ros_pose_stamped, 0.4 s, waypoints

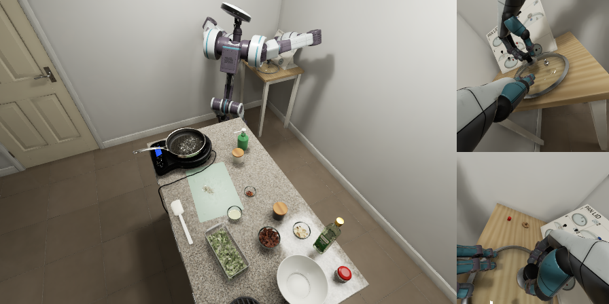R 676 -199 944, -2 0 -100, 95 33 -1, 31, tips 21 30 153, 34 83 154, 9 81 154. L 528 -59 860, 4 -2 -100, -93 37 -4, 35, tips 72 -128 91, 37 -177 120, 6 -189 126. Base. Camera -1805 -560 2128, 65 21 -73, 32 -95 1
right_pose: {position: {x: 0.6756, y: -0.1988, z: 0.9441}, orientation: {x: -0.581, y: -0.814, z: 0.003, w: 0.008}}
right_gripper: {position: 0.0314}
right_thumb: {thumb_x: 0.0207, thumb_y: 0.0302, thumb_z: 0.1531}
right_index: {index_x: 0.0341, index_y: 0.0825, index_z: 0.1543}
right_middle: {middle_x: 0.0088, middle_y: 0.0814, middle_z: 0.1538}
left_pose: {position: {x: 0.5276, y: -0.0587, z: 0.8604}, orientation: {x: -0.561, y: 0.828, z: -0.018, w: 0.011}}
left_gripper: {position: 0.0345}
left_thumb: {thumb_x: 0.0722, thumb_y: -0.1281, thumb_z: 0.0914}
left_index: {index_x: 0.0369, index_y: -0.1768, index_z: 0.1198}
left_middle: {middle_x: 0.0061, middle_y: -0.1894, middle_z: 0.1261}
base: {forward: 0.0000, left: 0.0000, turn_left: 0.000}

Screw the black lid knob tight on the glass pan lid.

right_pose: {position: {x: 0.6763, y: -0.1966, z: 0.9430}, orientation: {x: -0.848, y: -0.530, z: 0.001, w: 0.002}}
right_gripper: {position: 0.0163}
right_thumb: {thumb_x: 0.0289, thumb_y: 0.0626, thumb_z: 0.1430}
right_index: {index_x: 0.0311, index_y: 0.0671, index_z: 0.1495}
right_middle: {middle_x: 0.0084, middle_y: 0.0684, middle_z: 0.1487}
left_pose: {position: {x: 0.5272, y: -0.0581, z: 0.8562}, orientation: {x: -0.557, y: 0.831, z: -0.001, w: 0.002}}
left_gripper: {position: 0.0330}
left_index: {index_x: 0.0383, index_y: -0.1731, index_z: 0.1237}
left_middle: {middle_x: 0.0074, middle_y: -0.1889, middle_z: 0.1267}
base: {forward: 0.0001, left: -0.0001, turn_left: 0.000}
